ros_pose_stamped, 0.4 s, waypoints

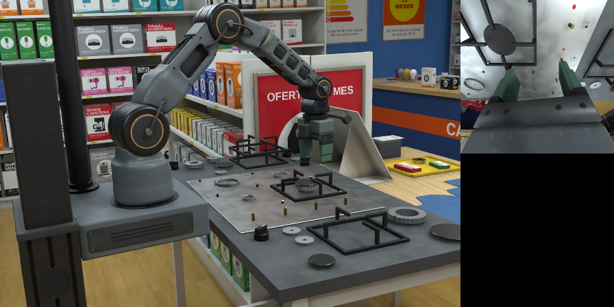R 570 52 137, 0 1 -100, 11 -99 -1, 71. Base. Camera -214 -1127 470, 39 89 -22, 91 -41 -5
pose: {position: {x: 0.5698, y: 0.0517, z: 0.1372}, orientation: {x: -0.999, y: -0.054, z: -0.001, w: 0.003}}
gripper: {position: 0.0713}
base: {forward: 0.0000, left: 0.0000, turn_left: 0.000}

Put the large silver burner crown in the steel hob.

pose: {position: {x: 0.5698, y: 0.0520, z: 0.1371}, orientation: {x: -0.999, y: -0.053, z: -0.001, w: 0.002}}
gripper: {position: 0.0938}
